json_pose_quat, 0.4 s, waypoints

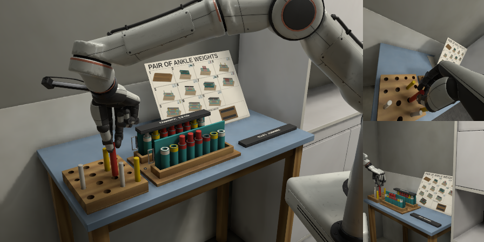R 328 632 945, 1 0 -100, 96 -27 1, 7, tips 22 52 176, 34 81 178, 8 78 177, -14 58 82, -30 58 74. Base. Camera -548 593 1357, 91 -16 -38, -18 -98 -1
{"arm": {"position": [0.328, 0.632, 0.945], "rotation": [0.003, 0.798, 0.603, 0.003], "gripper": 0.007, "thumb": [0.022, 0.052, 0.176], "index": [0.034, 0.081, 0.178], "middle": [0.008, 0.078, 0.177], "ring": [-0.014, 0.058, 0.082], "little": [-0.030, 0.058, 0.074]}, "base": [0.000, 0.000, 0.000]}

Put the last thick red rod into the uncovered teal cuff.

{"arm": {"position": [0.343, 0.588, 1.026], "rotation": [0.003, 0.798, 0.603, 0.002], "gripper": 0.000, "thumb": [0.022, 0.064, 0.172], "index": [0.032, 0.074, 0.176], "middle": [0.008, 0.073, 0.175], "ring": [-0.014, 0.060, 0.079], "little": [-0.030, 0.058, 0.073]}}
